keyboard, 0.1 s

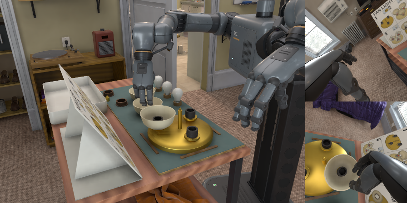R -24 365 840, 6 94 33, -17 33 -93, 24, tips 17 27 123, 25 67 125, 6 67 124, -13 41 66. L 217 241 474, 0 100 0, 88 -1 47, 96, tips 17 13 122, 29 -106 123, 6 -107 125, -18 -107 121. Camera 518, -1 41 91, 100 3 0

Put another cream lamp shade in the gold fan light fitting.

R> a8 f3 w22 e2
